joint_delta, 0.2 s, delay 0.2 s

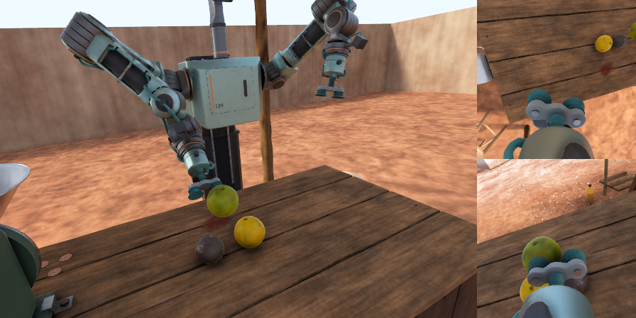R joints 125 39 29 115 22 43 153, 641 -301 160, 84 -5 -53, -8 -100 -2, 0. L joints 132 23 60 93 56 -37 143, 566 102 306, 11 -27 -96, -42 -89 20, 40. Torso joints 678. Camera 1103 -429 397, -86 38 -33, 43 90 -8

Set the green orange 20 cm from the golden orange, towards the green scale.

R465569434476448543468500
